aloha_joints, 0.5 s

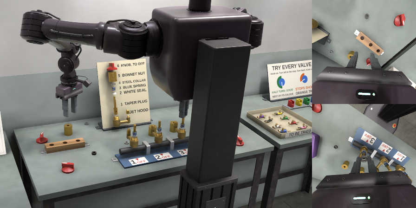R joints 87 33 -113 133 -73 -19 154, 266 -105 161, 0 0 -100, -56 83 0, 20. L joints 99 61 -122 103 -65 -1 -16, 442 327 154, 0 0 -100, -55 83 0, 37. Torso joints 847. Base. Camera -1121 741 896, 82 -42 -40, -43 -90 6
[1.721, 1.072, -2.131, 1.793, -1.132, -0.023, -0.287, 0.33, 1.523, 0.570, -1.977, 2.326, -1.274, -0.324, 2.691, 0.18, 0.847, 0.000, 0.000, 0.000]

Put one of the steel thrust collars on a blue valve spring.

[1.721, 1.073, -2.131, 1.793, -1.132, -0.023, -0.287, 0.33, 1.506, 0.566, -1.988, 2.311, -1.263, -0.344, 2.679, 0.14, 0.847, 0.000, 0.000, 0.000]
